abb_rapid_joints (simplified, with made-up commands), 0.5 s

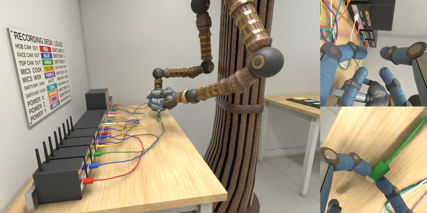R joints -47 -24 26 113 10 -91 22, 381 -204 43, 1 0 -100, 100 2 1, 17, tips 0 -18 162, 116 0 176, 0 19 162, -122 0 175. L joints -62 -40 6 109 -106 -28 -18, 417 19 182, 85 -50 -16, 46 56 69, 38, tips 0 29 179, 29 0 179, 0 -28 179, -28 0 179. Torso joints 601. Base. Camera 334 1179 436, 3 -97 -25, -100 -2 -3
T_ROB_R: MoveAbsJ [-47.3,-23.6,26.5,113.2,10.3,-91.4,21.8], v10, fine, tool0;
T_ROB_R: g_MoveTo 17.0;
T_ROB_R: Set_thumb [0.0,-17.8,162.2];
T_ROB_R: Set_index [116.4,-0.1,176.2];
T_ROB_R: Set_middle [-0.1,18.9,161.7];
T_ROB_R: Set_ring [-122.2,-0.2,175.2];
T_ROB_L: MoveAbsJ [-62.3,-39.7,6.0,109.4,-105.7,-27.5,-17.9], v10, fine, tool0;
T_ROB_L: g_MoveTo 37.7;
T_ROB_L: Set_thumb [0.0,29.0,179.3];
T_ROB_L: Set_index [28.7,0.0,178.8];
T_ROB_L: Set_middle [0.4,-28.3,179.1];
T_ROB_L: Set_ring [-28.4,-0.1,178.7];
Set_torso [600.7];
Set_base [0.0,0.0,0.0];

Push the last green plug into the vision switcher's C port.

T_ROB_R: MoveAbsJ [-49.1,-21.7,29.7,114.0,11.2,-94.0,14.0], v60, fine, tool0;
T_ROB_R: g_MoveTo 1.2;
T_ROB_R: Set_thumb [0.0,-12.2,158.7];
T_ROB_R: Set_index [116.1,-0.1,176.3];
T_ROB_R: Set_middle [-0.1,9.9,156.7];
T_ROB_R: Set_ring [-128.6,-0.2,170.4];
T_ROB_L: g_MoveTo 37.5;
T_ROB_L: Set_index [28.3,0.0,178.8];
T_ROB_L: Set_middle [0.4,-28.4,179.0];
T_ROB_L: Set_ring [-27.6,-0.1,178.8];
Set_base [-0.1,0.0,0.0];
